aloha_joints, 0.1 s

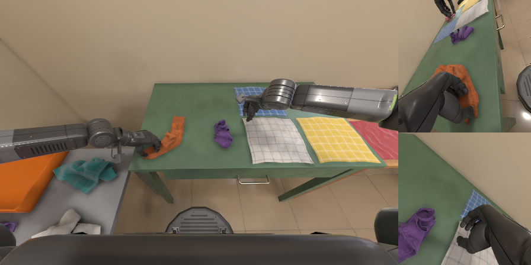R joints 98 52 -108 112 -126 61 -108, 502 -214 967, 0 -1 -100, 100 1 0, 20, tips 15 29 124, 21 64 125, 4 65 125, -13 65 121, -28 67 109. L joints 91 67 -118 120 75 -31 0, 373 211 876, -1 2 -100, -56 83 3, 31, tips 15 -23 124, 21 -69 125, 4 -69 125, -13 -71 122, -27 -73 110. Torso joints 331. Base. Head 0 52. Camera 74 0 1414, 60 0 -80, 0 -100 0
[1.584, 1.169, -2.054, 2.086, 1.315, -0.532, -0.006, 0.32, 0.015, -0.023, 0.124, 0.021, -0.069, 0.125, 0.004, -0.069, 0.125, -0.013, -0.071, 0.122, -0.027, -0.073, 0.110, 1.717, 0.915, -1.892, 1.954, -2.205, 1.061, -1.893, 0.21, 0.015, 0.029, 0.124, 0.021, 0.064, 0.125, 0.004, 0.065, 0.125, -0.013, 0.065, 0.121, -0.028, 0.067, 0.109, 0.331, 0.000, 0.000, 0.000, -0.001, 0.907]

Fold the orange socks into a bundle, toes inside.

[1.581, 1.165, -2.057, 2.083, 1.313, -0.538, -0.004, 0.34, 0.015, -0.024, 0.124, 0.021, -0.070, 0.126, 0.004, -0.071, 0.126, -0.013, -0.071, 0.122, -0.027, -0.073, 0.110, 1.717, 0.914, -1.891, 1.953, -2.203, 1.061, -1.894, 0.21, 0.015, 0.030, 0.124, 0.021, 0.064, 0.125, 0.004, 0.065, 0.125, -0.013, 0.065, 0.121, -0.028, 0.067, 0.109, 0.330, 0.000, 0.000, 0.000, -0.001, 0.907]
